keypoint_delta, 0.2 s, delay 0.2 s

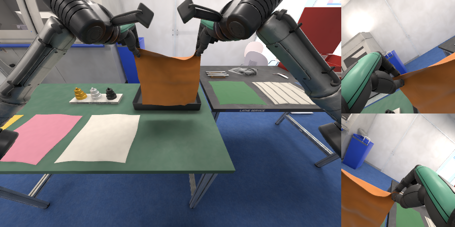R 96 93 435, -10 82 56, 0 -57 82, 0, tips 15 38 125, 18 48 125, 7 45 63, -10 43 56, -22 42 51. L -112 97 433, 10 81 57, 0 58 -82, 0, tips 15 -40 125, 17 -51 125, 7 -45 63, -10 -43 56, -22 -42 51. Base. Head 0 28. Camera 395, 0 66 75, 100 0 0

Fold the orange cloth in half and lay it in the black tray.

R499500500t502520493i503482491m500499501r500500500l500500500 L499500500t502481492i504520491m500500500r500500500l501500500 B558505500
